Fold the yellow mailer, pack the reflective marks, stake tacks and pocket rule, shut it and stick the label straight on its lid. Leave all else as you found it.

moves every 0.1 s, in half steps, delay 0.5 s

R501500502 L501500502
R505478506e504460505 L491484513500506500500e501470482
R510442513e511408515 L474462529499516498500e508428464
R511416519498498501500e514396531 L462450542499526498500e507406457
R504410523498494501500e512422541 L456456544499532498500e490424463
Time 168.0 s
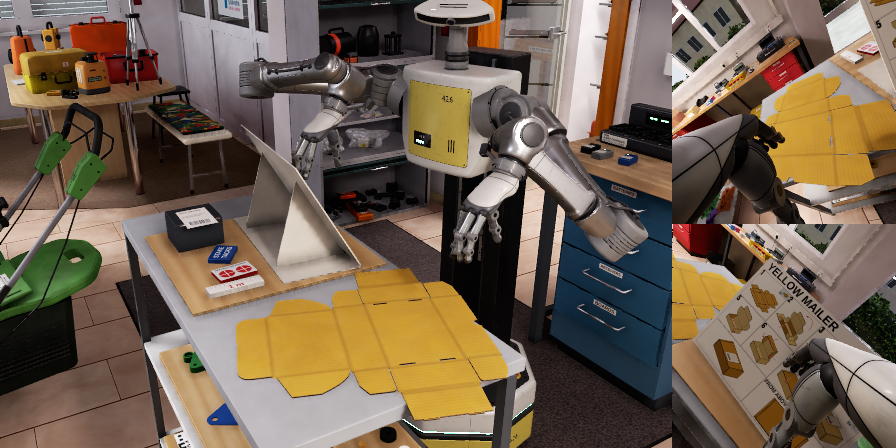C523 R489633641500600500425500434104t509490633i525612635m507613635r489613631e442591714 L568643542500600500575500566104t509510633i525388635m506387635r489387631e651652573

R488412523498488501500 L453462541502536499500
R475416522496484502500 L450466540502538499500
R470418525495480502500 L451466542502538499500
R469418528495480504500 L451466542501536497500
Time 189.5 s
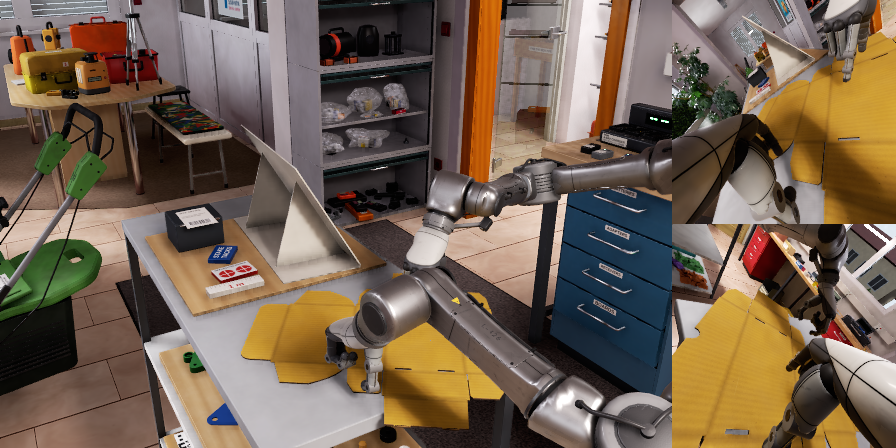C523 R540668528487599505453498412068t509493634i516609635m507547580r489543572e618634609 L504670472496600507552508415030t514482622i516418624m507453580r489457571e587640395

R503528503 L504524500503502501500t501496500
L501516502t500497499i500503499
R502526505t500504501i501500500 Lt500500499i500500501
Lt500498500i500499500
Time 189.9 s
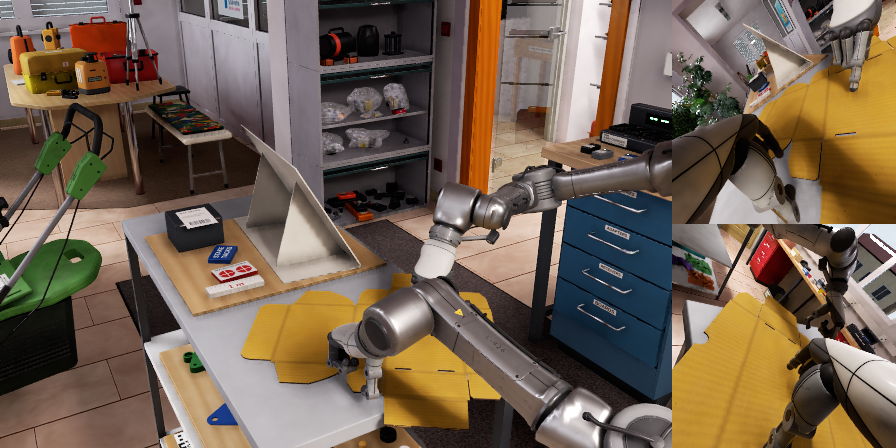C523 R542673523483598504457497410074t509489633i516612634m507547580r489543572e618638607 L505672471493599511550513414026t515479622i517422623m507453580r489457571e589642394

Ri502500500
Rt501505502
Rt501506502
Rt501507502i503499501 L499498503
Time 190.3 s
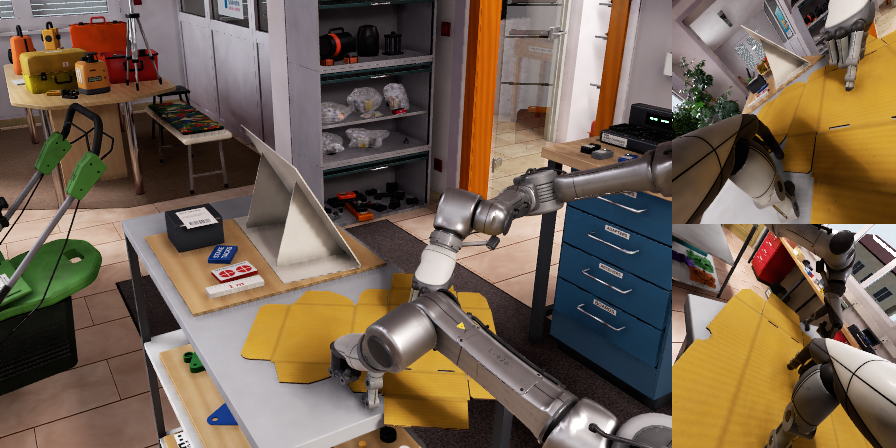C523 R541674522482598506458498409076t508487632i515612634m507547580r489543572e618639606 L505676471492599514548516414020t515475622i517425623m507453580r489457571e590645393

Rt501507502 L497496503
Rt501507502i503498501 Li500501500
Rt501508502
hold
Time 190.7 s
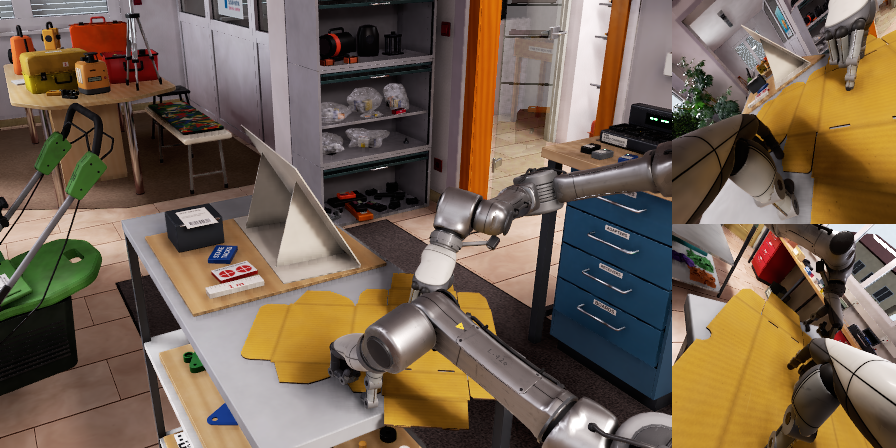C523 R541674522482598506458498409077t508487632i515613634m507547580r489543572e618639606 L505676471492599514548516414018t516473622i517425623m507453580r489457571e590645394

hold
Rt501509503i502497501
Rt501510503i502496501
Ri502494502
Ri503493502
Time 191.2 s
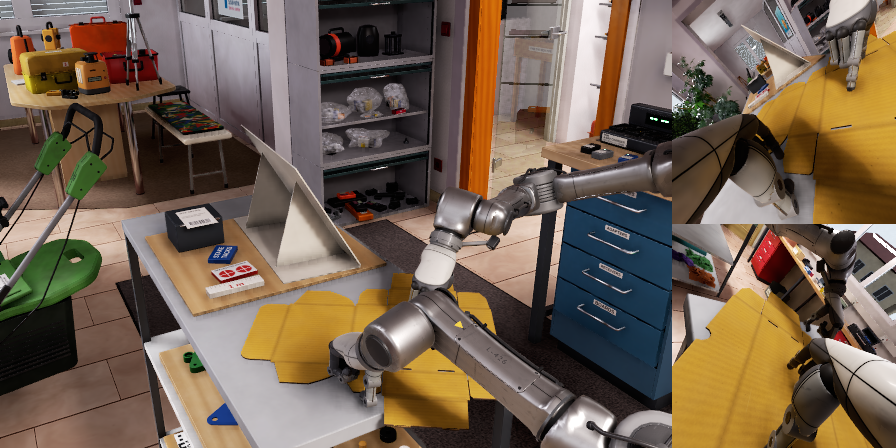C523 R541674522482598506457498410076t508487632i516613634m507547580r489543572e618639606 L505676471493599514548516414018t516473622i517425623m507453580r489457571e590645394

Rt502511503i503491503 L501500513
Ri503490503 L503500530500502500500
Ri503488503 L502500528
Rt502512503i503487504 L500498513
Ri503485504 L502492504
L502484504
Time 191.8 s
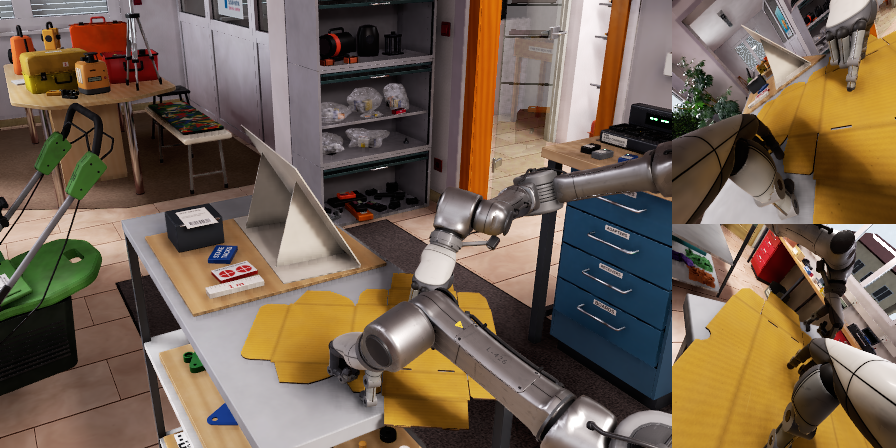C523 R541674522482598506457498410076t508488632i516613634m507547580r489543572e618639606 L505676471492599514548516414018t516473622i517425623m507453580r489457571e590645394

L501468513
Rt501512503i502486503 L502452523500498500500t501497499
Rt501511503 L504444538500490500500
L505450550500482500500t501494499
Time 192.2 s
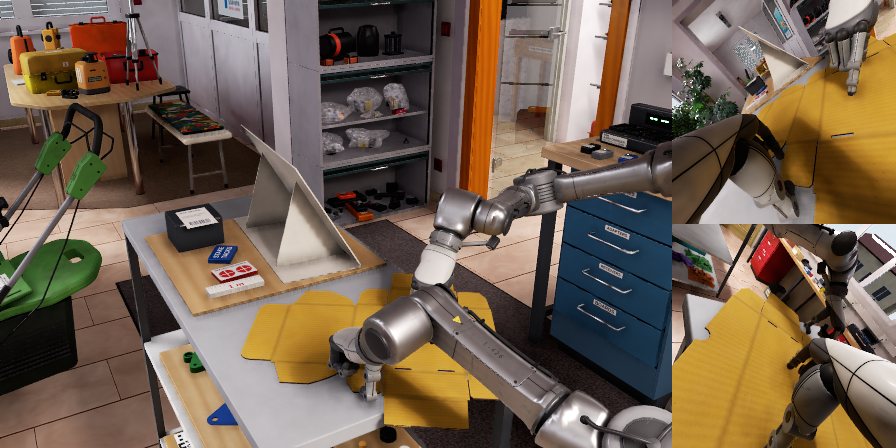C523 R541674522482598506457497410077t508487632i516612634m507547580r489543572e618639606 L505675475493599514547516413020t515476622i517425623m507453580r489457571e589645396

Rt501510502 L506466561500476500500t501493499
L506486570500470500500t501493500
Rt501509502 L505508573500466500500t501493500
L502526572500466500500
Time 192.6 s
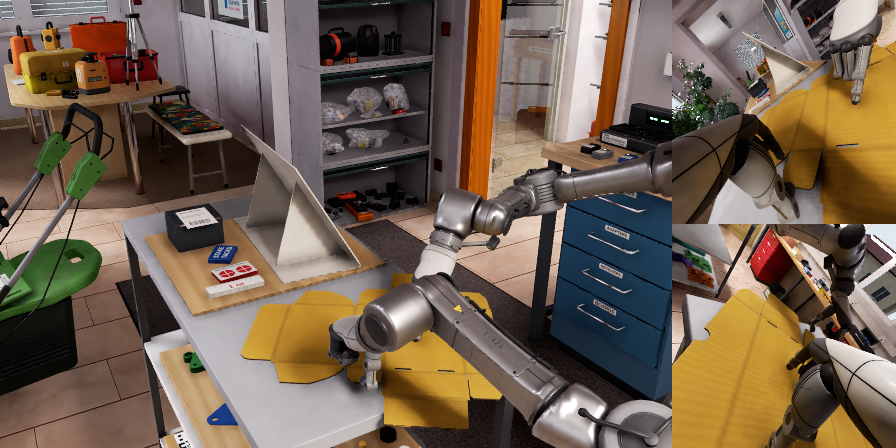C523 R541674522482598505457497410077t508486632i516611634m507547580r489543572e618640606 L505669477492599514548516414022t515477623i517425623m507453580r489457571e587642397

L500542564500466500500t500499502
Ri503487503 L501548555501468502500t499503503
L502544543501472502500t499503502
L503544530501478502500t499503502
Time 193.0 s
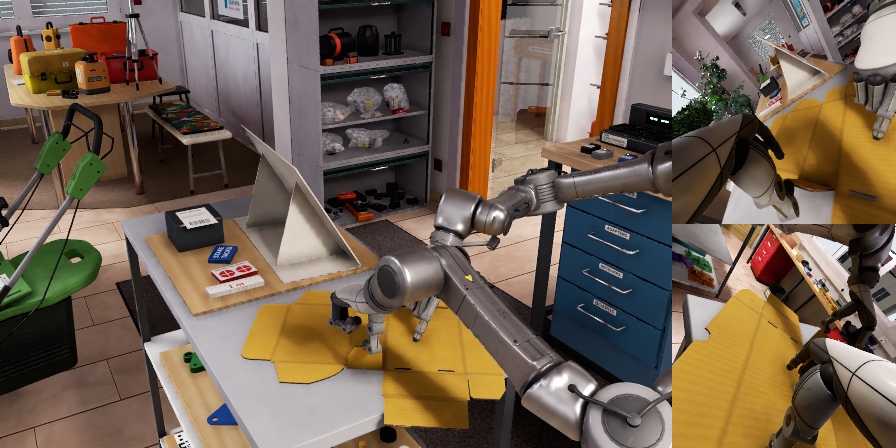C523 R541674522482598505458497409077t508486631i516611634m507547580r489543572e618640606 L506660487490599512561516423018t516474620i517425623m507453580r489457571e584641403

L501534517501486502500
Lt500503500
L499486489500506500500
L498458472500520500500
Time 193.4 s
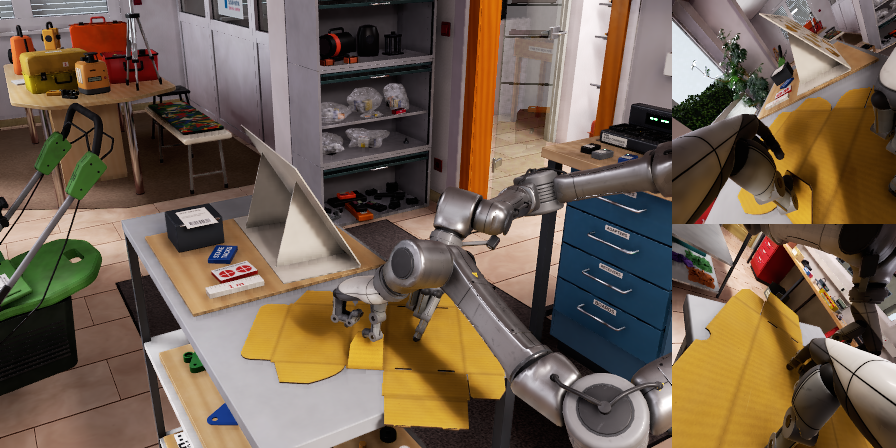C523 R541674522482598505457497410076t508487632i516611634m507547580r489543572e618639606 L506666501488599510578515440014t516469622i517425623m507453580r489457571e585648416

L497448460500528500500t500502500
L497456451500532500500t500501499
L497468444500532500500t500500499
L495478441500530500500
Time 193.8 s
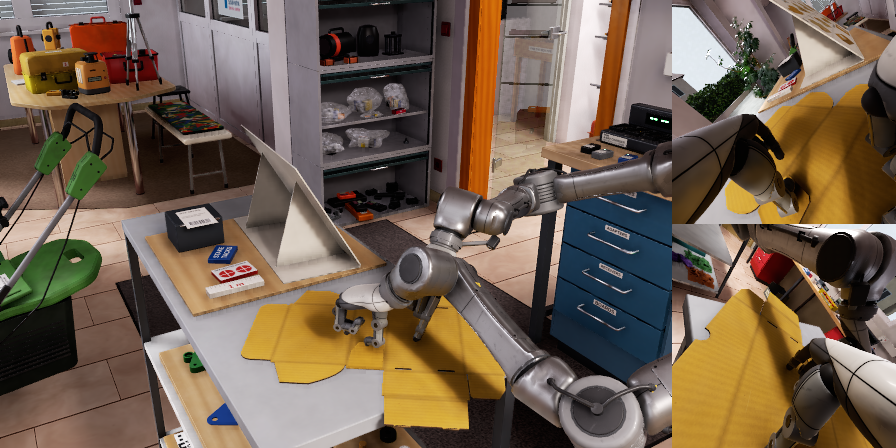C523 R541674522482598505457497410076t508487632i517611634m507547580r489543572e618639606 L506672505486599509584516448017t516472623i517425623m507453580r489457571e587653421

L496482438499530498500
L497480435499528498500
L524480436501522497500
Ri502487503 L562486443502518499500
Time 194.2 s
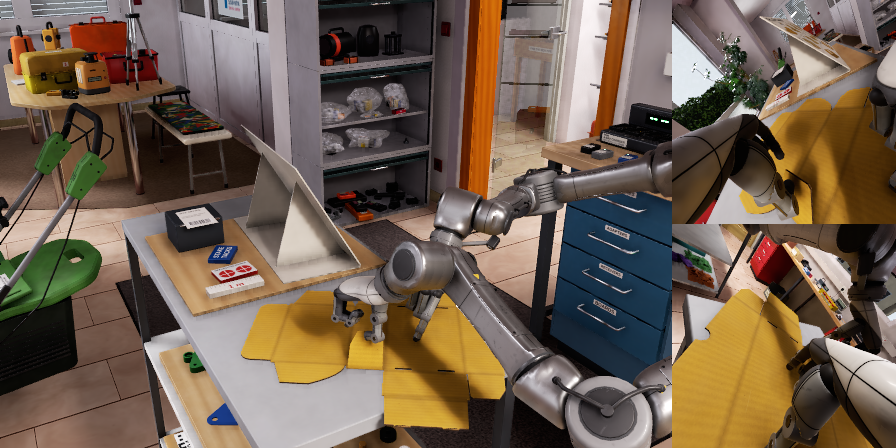C523 R541674522482598505457497410076t508487632i517611634m507547580r489543572e618639606 L506664497488599511574516434019t516474623i517425623m507453580r489457571e585646412

L589496453500516500500
L596506461499514498500
L598522469498514496500
L597534476499514498500
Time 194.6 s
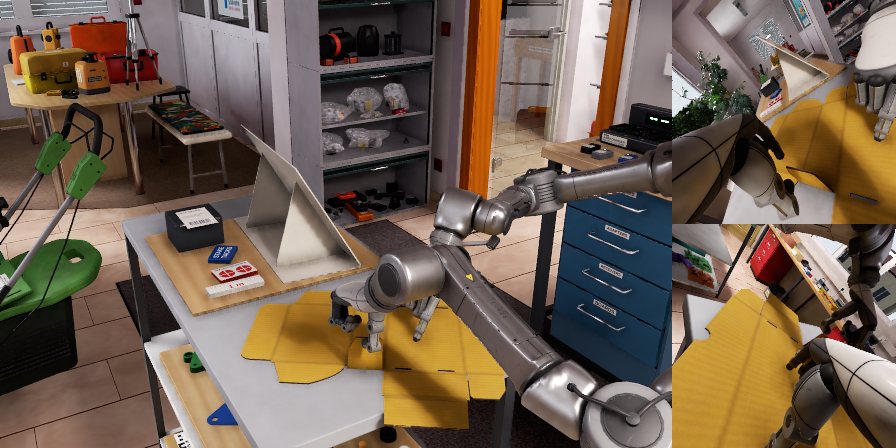C523 R541674522482598505457497410076t508487632i517611634m507547580r489543572e618639606 L506659484490599512558516420019t516474622i517425623m507453580r489457571e585640400

L597540482499514498500
L596542485501514497500
L594544486500514496500
L590544485498514496500
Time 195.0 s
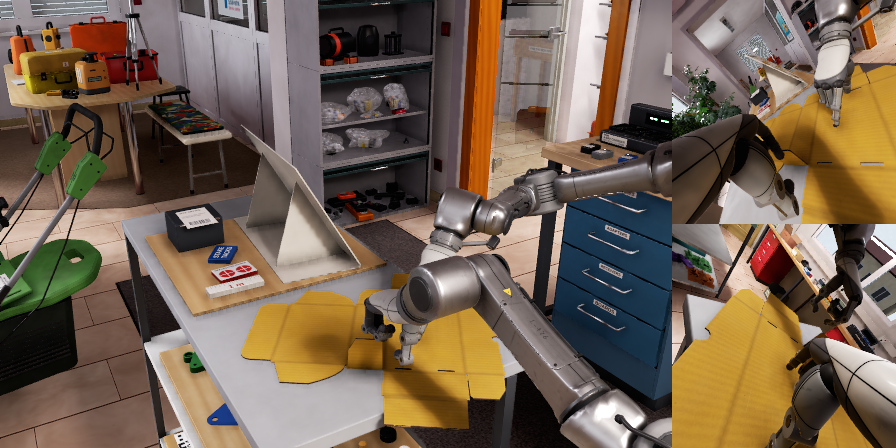C523 R541674522482598505457497410076t508487632i516611634m507547580r489543572e618639606 L522658473491599514547517414019t516474622i517425623m507453580r489457571e593642385

L567544492499510498500
Rt501508502 L532540498
L510528502501502497500
hold
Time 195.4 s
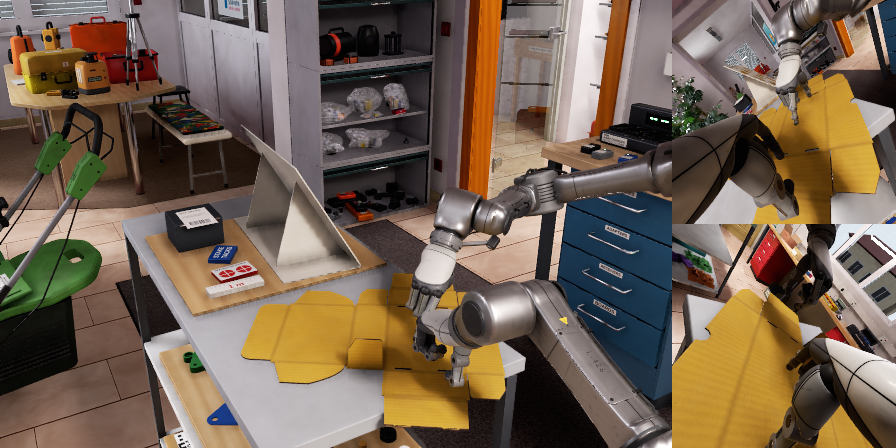C523 R541674522482598505457497410076t508487632i516611634m507547580r489543572e618639606 L542665468492599515538517409019t516474622i517425623m507453580r489457571e605648373

hold
L499500503
hold
hold
